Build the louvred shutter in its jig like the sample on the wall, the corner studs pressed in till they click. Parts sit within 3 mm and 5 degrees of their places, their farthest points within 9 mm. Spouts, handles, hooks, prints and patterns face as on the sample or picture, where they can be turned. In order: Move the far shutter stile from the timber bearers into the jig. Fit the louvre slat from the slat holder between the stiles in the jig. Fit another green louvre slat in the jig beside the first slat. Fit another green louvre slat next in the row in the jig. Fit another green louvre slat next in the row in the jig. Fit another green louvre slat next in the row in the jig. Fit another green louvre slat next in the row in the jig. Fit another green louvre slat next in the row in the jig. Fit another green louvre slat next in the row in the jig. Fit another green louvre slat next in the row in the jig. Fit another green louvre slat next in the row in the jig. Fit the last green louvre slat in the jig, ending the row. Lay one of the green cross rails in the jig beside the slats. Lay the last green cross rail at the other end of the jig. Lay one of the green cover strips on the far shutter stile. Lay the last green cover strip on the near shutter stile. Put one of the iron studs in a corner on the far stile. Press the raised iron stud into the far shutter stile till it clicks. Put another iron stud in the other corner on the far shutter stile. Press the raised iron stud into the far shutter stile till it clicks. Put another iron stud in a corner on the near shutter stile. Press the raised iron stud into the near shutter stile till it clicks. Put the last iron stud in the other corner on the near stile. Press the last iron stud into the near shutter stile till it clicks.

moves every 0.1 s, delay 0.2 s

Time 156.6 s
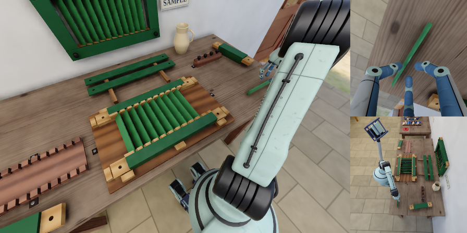C556 R622613389500600499450501586031t500476647i520512646m480512646e570529322 E463556

R500520500
R500518500
R500513500
R499508500
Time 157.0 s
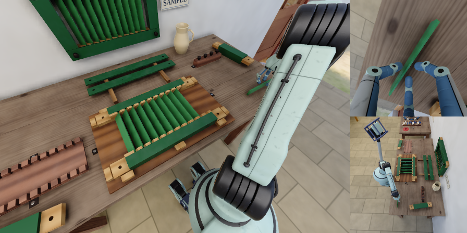C556 R622621388500600499450501586031t500476647i520512646m480512646e571531323 E463556

R499504500
hold
hold
hold
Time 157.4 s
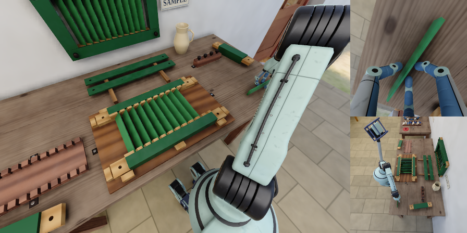C556 R622624388500600499450501586031t500476647i520512646m480512646e571532324 E463556

Rt500512500i490494500m510494500
hold
Rt500508500i493496500m507495500
Rt500505498i494497497m506496497
Rt500508495i490494494m510494494
Rt500513493i485491491m515491491
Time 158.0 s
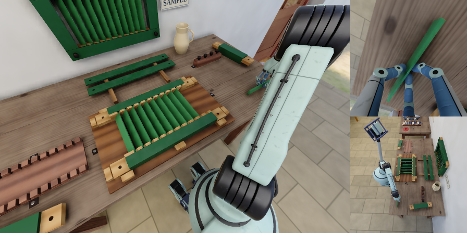C556 R622624388500600499450501586013t500486647i513507647m487508647e571532324 E463556

R500498500i488491492m512492492
R500493500t500512494i489492493m510492493
R500485500i490492493
R499477499500501500500
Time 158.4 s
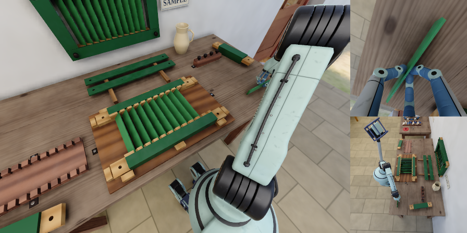C556 R622623388500600499450501586004t500487646i507506644m493506644e571532324 E463556

R489476497498506503500
R474482493495514506500
R460489490492520508500
R451494488489524510500
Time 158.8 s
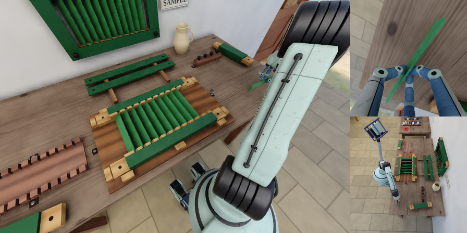C556 R620615388498600498453501588004t500488646i506506644m494506644e570530322 E463556

R448496487487527510500
R447498487486528509500
R447498486485527508500
R446498486484526508500
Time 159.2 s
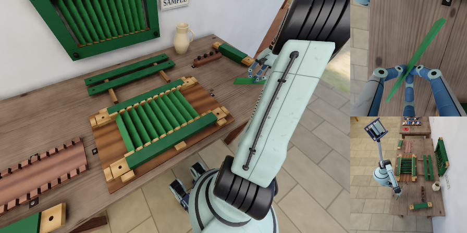C556 R600611383483598487486511598004t500488646i506506644m494506644e564527321 E463556

R446498486482526507500
R446498486481526506500
R446498486480525506500
R446499486479524505500
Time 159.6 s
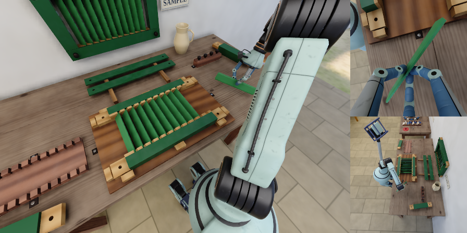C556 R576610377465590475523534591004t500488646i506506644m494506644e557525321 E463556

R449499487479522504500
R454499489480519503500
R459499489481517502500
R465501490484513502500
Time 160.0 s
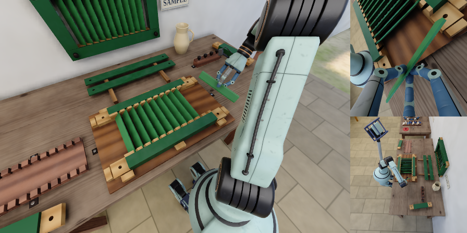C556 R552609371449578465548560564004t500488646i506506644m494506644e552524320 E463556

R470504490488510502500
R477507491493506501500
R485507493496503500500
R491506496
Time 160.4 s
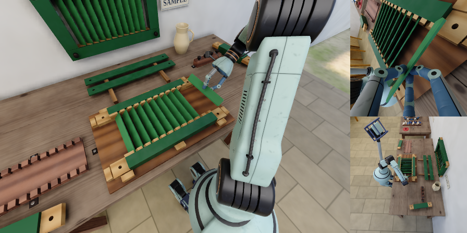C556 R536609366439568459557574537004t500488646i506506644m494506644e548524321 E463556

R495504498
hold
hold
hold
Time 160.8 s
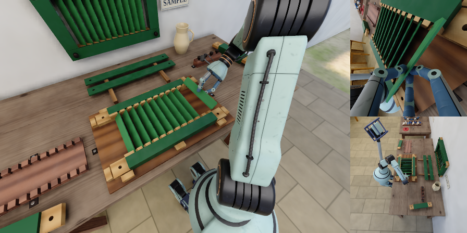C556 R531611364438566458558575532004t500488646i506506644m494506644e546523321 E463556

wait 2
R499502498500501501500
R498504496
R497505496500500501500
R496505498
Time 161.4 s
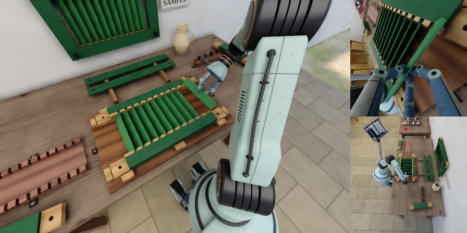C556 R531612364437566458557575532004t500488646i506506644m494506644e546523321 E463556

R495504500
R496503501
R497502499502502501500
R497503498503503501500
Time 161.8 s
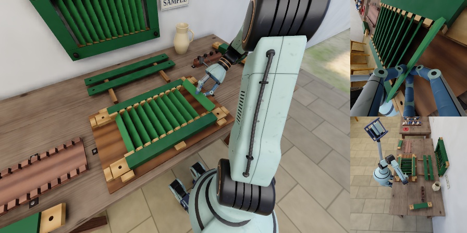C556 R529614363437565458557576532004t500488646i506506644m494506644e546523321 E463556

R497504496502502501500
R496506495501501501500
R493509494
R491510494
